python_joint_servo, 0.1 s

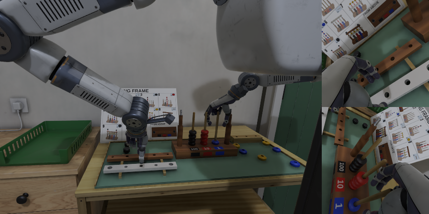R joints 53 42 -86 108 50 -43 12, 453 -56 150, 0 -1 -100, 49 87 0, 46, tips 15 16 124, 24 77 125, 7 77 125, -10 42 61, -21 40 56. L joints 31 71 -95 123 -13 -53 100, 328 287 77, 0 0 -100, -100 0 0, 46, tips 15 -16 124, 24 -77 125, 7 -77 125, -10 -40 66, -22 -39 60. Torso joints 876. Base. Camera -254 295 411, 96 -13 -25, -13 -99 2
right.servo_j([0.928, 0.731, -1.507, 1.882, 0.872, -0.742, 0.203])
right.gripper.move(0.046)
right.move_thumb(0.015, 0.016, 0.124)
right.move_index(0.024, 0.077, 0.125)
right.move_middle(0.007, 0.077, 0.125)
right.move_ring(-0.010, 0.042, 0.061)
right.move_little(-0.021, 0.040, 0.056)
left.servo_j([0.545, 1.246, -1.660, 2.148, -0.234, -0.919, 1.742])
left.gripper.move(0.046)
left.move_thumb(0.015, -0.016, 0.124)
left.move_index(0.024, -0.077, 0.125)
left.move_middle(0.007, -0.077, 0.125)
left.move_ring(-0.010, -0.040, 0.066)
left.move_little(-0.022, -0.039, 0.060)
torso.move(0.876)
base.move(0.000, 0.000, 0.000)

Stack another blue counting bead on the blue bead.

right.servo_j([0.932, 0.732, -1.506, 1.886, 0.875, -0.746, 0.204])
right.move_middle(0.007, 0.078, 0.125)
right.move_ring(-0.010, 0.042, 0.063)
right.move_little(-0.021, 0.039, 0.058)
left.move_index(0.023, -0.078, 0.125)
left.move_little(-0.021, -0.039, 0.060)
